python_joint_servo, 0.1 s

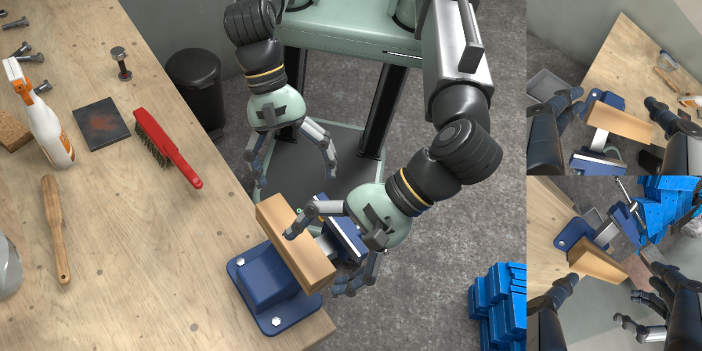R joints -6 107 119 22 -80 -89, 662 -20 1140, 41 41 -82, -19 91 36, 100, tips 0 -59 145, 12 58 147, -12 58 147. L joints 1 103 257 36 -79 71, 802 43 1147, 37 -57 -74, -40 -81 42, 85, tips 0 52 146, 12 -50 147, -12 -50 147. Torso joints 669. Camera 1088 35 1746, -55 -14 -82, -25 97 1
right.servo_j([-0.097, 1.875, 0.119, 0.381, -1.390, -1.560])
right.gripper.move(0.100)
right.move_thumb(0.000, -0.059, 0.145)
right.move_index(0.012, 0.058, 0.147)
right.move_middle(-0.012, 0.058, 0.147)
left.servo_j([0.018, 1.793, 0.257, 0.623, -1.380, 1.248])
left.gripper.move(0.085)
left.move_thumb(0.000, 0.052, 0.146)
left.move_index(0.012, -0.050, 0.147)
left.move_middle(-0.012, -0.050, 0.147)
torso.move(0.669)

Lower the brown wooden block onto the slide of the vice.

right.servo_j([-0.089, 1.888, 0.108, 0.396, -1.396, -1.456])
right.gripper.move(0.101)
right.move_index(0.012, 0.058, 0.146)
right.move_middle(-0.012, 0.058, 0.146)
left.servo_j([0.014, 1.795, 0.256, 0.621, -1.380, 1.252])
